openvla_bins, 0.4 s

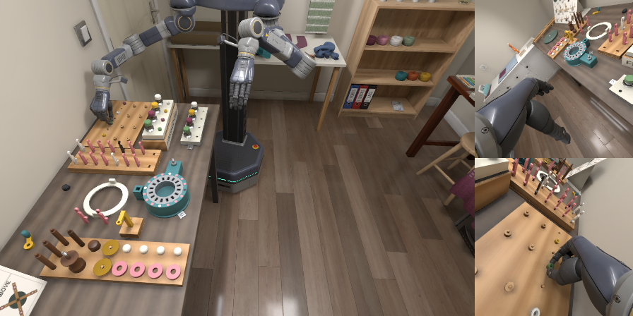R -598 -175 1195, -1 69 72, -11 71 -69, 2, tips 14 34 125, 16 59 126, 6 44 68, -10 40 60, -21 40 55. L 0 -230 959, -1 69 72, 27 -69 67, 96, tips 15 12 123, 21 -106 124, 4 -106 125, -13 -107 122, -28 -104 102. Base. Camera 1629, 1 -69 -72

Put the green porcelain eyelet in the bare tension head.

128 99 97 128 127 127 0 129 127 128 128 128 128 128 128 126 128 128 127 127 128 126 128 128 128 128 128 128 255 128 128 128 128 128 128 128 128 128 128 128 128 128 128 128 128 128 128
